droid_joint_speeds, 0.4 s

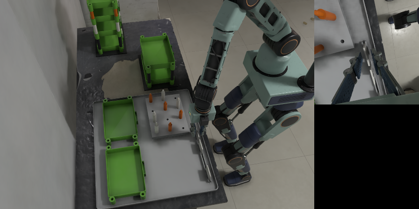R joints -11 38 18 124 -32 23 -35, 380 174 54, 0 -1 -100, -100 0 0, 26. Torso joints 371. Base. Camera 653 800 1128, -9 -60 -80, -99 16 -1

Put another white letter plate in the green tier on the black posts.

[0.00, 0.00, 0.00, 0.00, 0.00, 0.00, 0.00, 1.00, 0.000, 0.000, 0.000, 0.000]
